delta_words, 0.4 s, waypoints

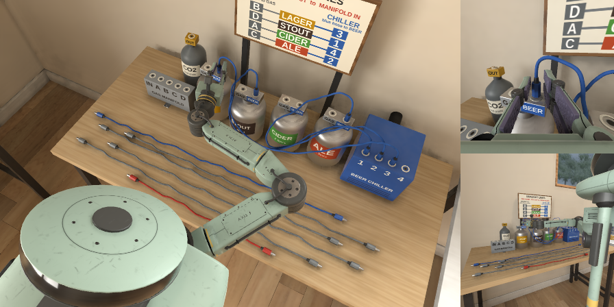R -31 911 907, 24 0 97, 97 1 -24, 24. Base. Camera 1950, 1 85 52, 100 -1 0

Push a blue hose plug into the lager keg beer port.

R left 1 close 24
